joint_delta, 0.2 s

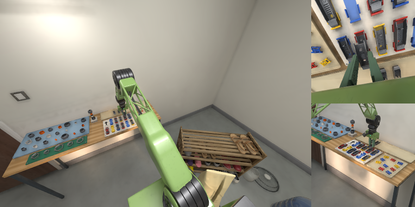R joints -5 64 80 0 36 7, 1010 75 55, 1 0 -100, 3 100 0, 25. Torso joints 816. Base. Camera 17 155 930, 71 -36 -61, -45 -89 0

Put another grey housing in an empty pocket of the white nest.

R495470596497437501496
